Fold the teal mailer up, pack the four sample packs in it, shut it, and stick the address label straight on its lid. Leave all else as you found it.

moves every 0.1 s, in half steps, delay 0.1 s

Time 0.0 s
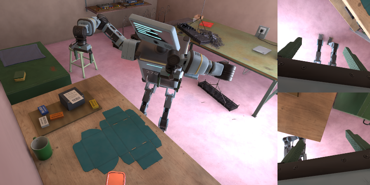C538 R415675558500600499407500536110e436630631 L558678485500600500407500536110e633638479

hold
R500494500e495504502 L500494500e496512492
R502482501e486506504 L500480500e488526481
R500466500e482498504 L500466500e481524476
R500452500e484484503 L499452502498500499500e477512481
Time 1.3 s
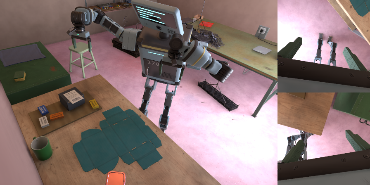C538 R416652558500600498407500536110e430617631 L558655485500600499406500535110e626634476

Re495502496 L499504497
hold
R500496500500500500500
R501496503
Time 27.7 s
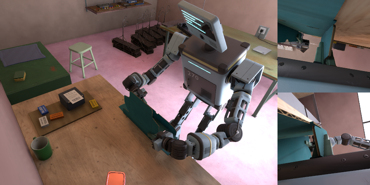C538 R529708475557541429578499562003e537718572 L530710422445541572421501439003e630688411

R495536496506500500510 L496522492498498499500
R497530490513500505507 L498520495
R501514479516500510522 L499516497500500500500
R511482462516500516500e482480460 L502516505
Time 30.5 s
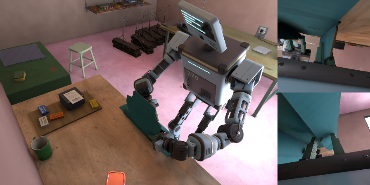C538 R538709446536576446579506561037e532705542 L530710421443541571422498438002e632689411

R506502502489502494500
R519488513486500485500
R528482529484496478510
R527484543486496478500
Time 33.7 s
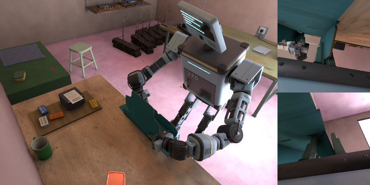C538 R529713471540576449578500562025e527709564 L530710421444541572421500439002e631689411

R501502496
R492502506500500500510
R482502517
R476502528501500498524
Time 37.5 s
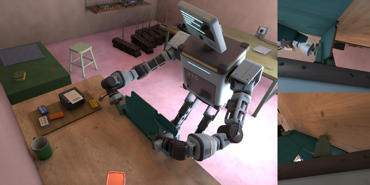C538 R491713465542567439456574552000e518695557 L530710422444541572421500438002e631689411

R546502520497512533500
R551502511500514542500
R556502496507514549500
R558504480512516551500
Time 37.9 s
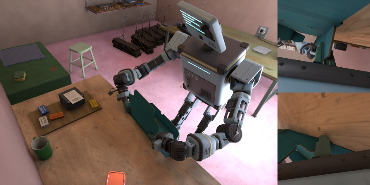C538 R499713469515575436443560557000e521703570 L530710422447541574419500441005e630689411

R554506466517514548500
R548508457524512542500
R531506453524512534500
R520506448520506522500
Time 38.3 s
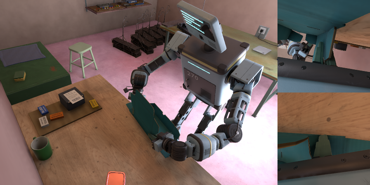C538 R508713464479583448435528571000e522701560 L531710421446541574419500441005e631689411

R518506443513500511500
R517508444505496504500
R520508454
R524508466
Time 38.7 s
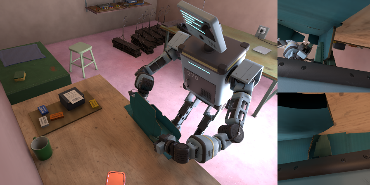C538 R509713456469585457437515576000e523699550 L531710420445541573420501439003e632689410

R499502510494494492500
R497502535488494485500
R485504550481492476500
R475506555474488464500
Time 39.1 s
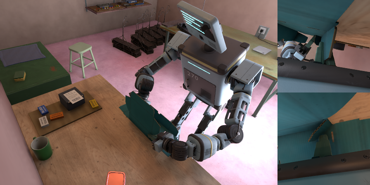C538 R510713459477584450435525572000e522702559 L530710421444541572421500438002e631689411

R470506549475486462500
R473506535481490468500
R478508520490494480500
hold
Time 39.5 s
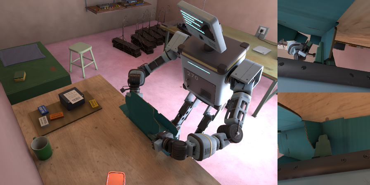C538 R506712468502576435438552559000e523705571 L530710422444541572421500438002e631689411

hold
hold
R494506504504502501500
R496502518507504504500
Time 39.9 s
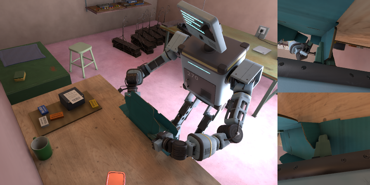C538 R505712468504575434439554558000e523705572 L530710422444541572421500438002e631689411

R498500537509506510510
R506494561513510517506
R514490581516514522517
R524492595518516527500
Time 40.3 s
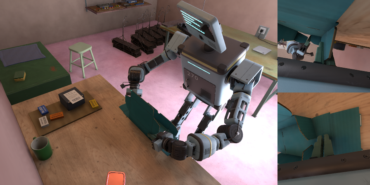C538 R506711481490580441438541567008e522704581 L530710422444541572421500439002e631689411

R530498597518518527523e499486570
R529508588508520526500
R523520574493518525511
R513536549476516521500e547506603
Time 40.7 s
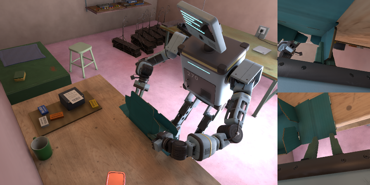C538 R512713500466578448442526577042e525703599 L530710422444541572421500439002e631689411

R502546526460514518500e560504607
R493550508454512516500e571514590
R486548497455512514500
R479538488464510511500
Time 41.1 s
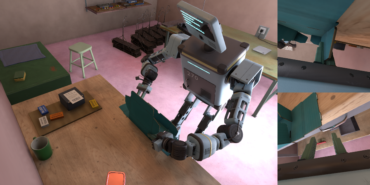C538 R511723503452554431445543572042e539706617 L530710422444541572421500438002e631689411

R473524480472510507500
R472504476474510502500
R477488480472510497500
R487472483465512490500
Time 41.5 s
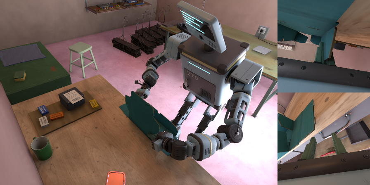C538 R506724499446538425449557565042e548713616 L530710422444541572421500438002e631689411

R498462482458514486500
R507456479455516484500
R510456476456516485500e574552458
R515458469458518486500e575552443
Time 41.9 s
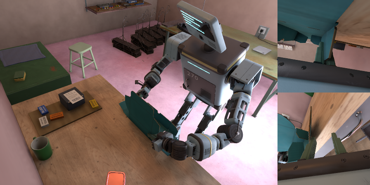C538 R507715495441520422464580548041e562723610 L530710422444540572421501438002e631689411

R517458463461518484500e578550425
R519460456467516486500
R518464449474516491500
R516472446481516494500
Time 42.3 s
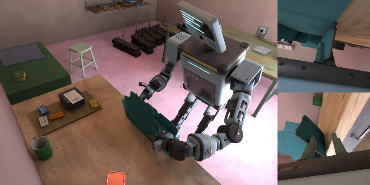C538 R510707487433507427477593530041e579733592 L530710422443541572422500438002e632689411

R515476444486514497500
R514482446493512502500
R511490449497512503500
R503496454502510505500e526498437
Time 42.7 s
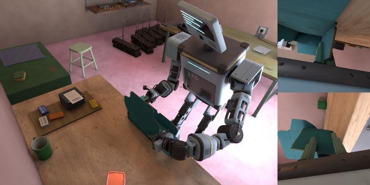C538 R513703477425502434480595525041e592735573 L529710422443541571422500437002e632690411

R496498456508508509500
R487502453511504510500
R479504450515502512500
R479506450522502516500
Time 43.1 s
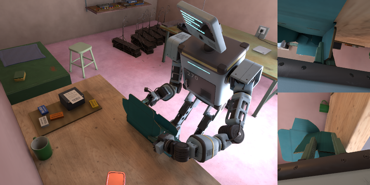C538 R510702472422499438475592531040e591734566 L530710417439541568425500433003e633689410

R487508451531502521500
R497512453541498527500
R505512455549496530500e443498493
R501522473554496527500
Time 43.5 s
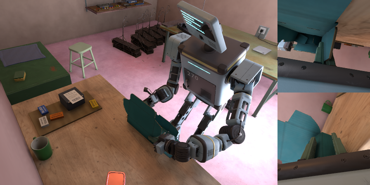C538 R509700465422499437458575551042e582734564 L530711418441541569424499435003e633689410

R502530482555492523500
R501524492556490517500
R501520496554488510500
R501524496552488507500e427484502
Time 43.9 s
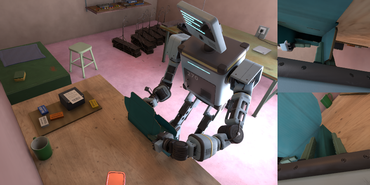C538 R510704463426514434446545571042e569732566 L530711421442541571422499437002e632690410

R501526496552490507500e436482495
R501528498548492508500
R500528500542494508495
R497530501537498509500
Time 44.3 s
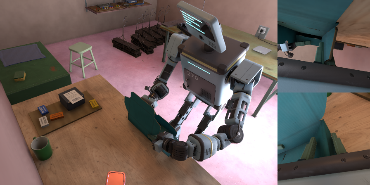C538 R511706462429531437439519577040e558729564 L530711421442541571422499437002e632689410

R494530504531500509490
R491530508527500503500
R491528508527498496490
R487524506528500486500
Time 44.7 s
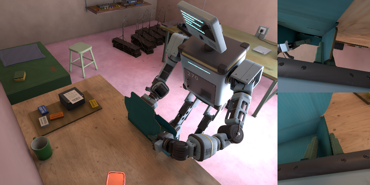C538 R511708463430542443438504579029e555727559 L530711421442541571422499437002e632690410

R487518502529500478500
R482512496527502477500
R479512493524504481500
R476514490517504487500e478476467
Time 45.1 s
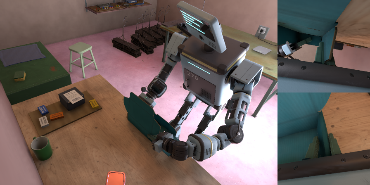C538 R509709462440561449437502577027e551723551 L529711421442541570423500436002e632690410

R472516488513506494505
R474514491
R477514494508508501490
R482510498
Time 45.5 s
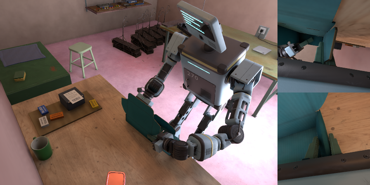C538 R506709461444564448435505576025e549721550 L529711420440541569425500434003e633690410

R483508500511510504490
R485506501511510504490
R487506502511510504490
R487506500511510504490
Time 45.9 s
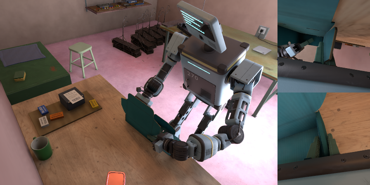C538 R506708461444564448435505576021e548721550 L529711420440540569425500434003e633690410

R487504500511510504490
R487506500511510504490
R490508499511510506491
R491508497509510505492
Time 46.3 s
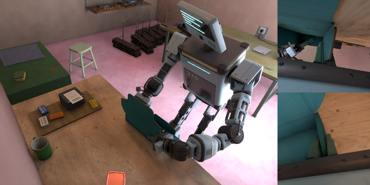C538 R505708461443565449435504576014e548721550 L529710420440540569425500434003e633690410

R491508495508510503493
R491506495508510503495
R493506496508510503495
R494504498508510503495
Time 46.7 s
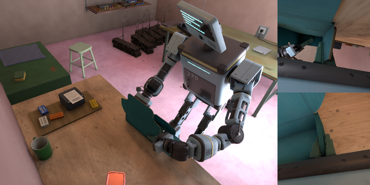C538 R505708462443564449435502576010e548721550 L529711420440540569425500434003e633690410

R496502499
R499500502
R499498502
R497498501
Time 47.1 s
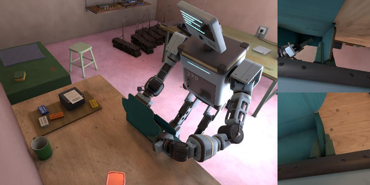C538 R507708462442565450435501576010e548721550 L529710420441540570424500435003e632690410

R496500501
hold
hold
R494500500503508499508
R492502499
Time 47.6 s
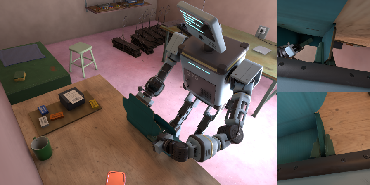C538 R507707462442565451436501576009e548721550 L529710420441539570424501435003e632690411

R491506497
R491510495
R489518494
R487526494504506501508
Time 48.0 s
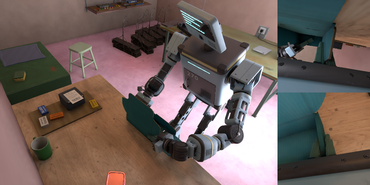C538 R506708463442565451436502577011e548721550 L529711420441540570424500435003e633690410

R486532493
R486536493
R486540493
R486548493
